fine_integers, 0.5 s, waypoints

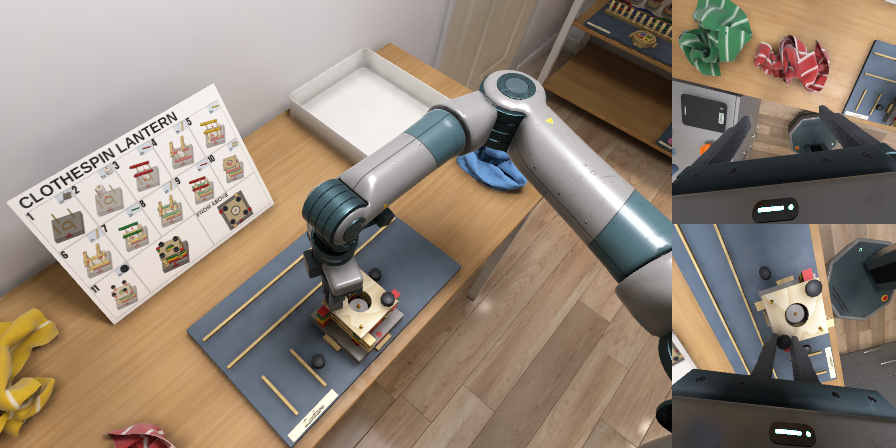R 564 -243 124, -1 1 -100, -67 74 1, 25. L 677 244 304, 0 0 -100, 0 -100 0, 128. Base. Camera 444 99 898, 18 -52 -83, -93 -37 3
56403,-24309,12387,11248,-29277,-118,2503,67745,24446,30397,-31411,-21,29,12800,0,0,0

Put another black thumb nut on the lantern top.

56426,-24357,11755,3617,-31166,-22,6,67727,24458,30400,-31402,-20,27,12800,2,0,-4
